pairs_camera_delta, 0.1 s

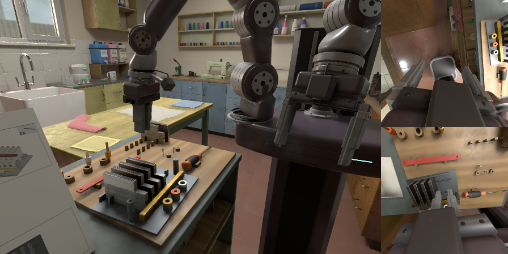R -133 -1 587, -8 93 35, 42 -29 86, 16. L 206 34 364, -23 96 13, -64 -25 73, 94. Base. Camera 365, 1 -94 -33

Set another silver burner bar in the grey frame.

R: position x=-5 y=-11 z=+50 rotation rx=+0.2 ry=+1.0 rz=-0.6 | L: position x=+0 y=+0 z=+0 rotation rx=+0.0 ry=+0.0 rz=+0.0 | base forward=+0 left=+0 turn_left=+0.0
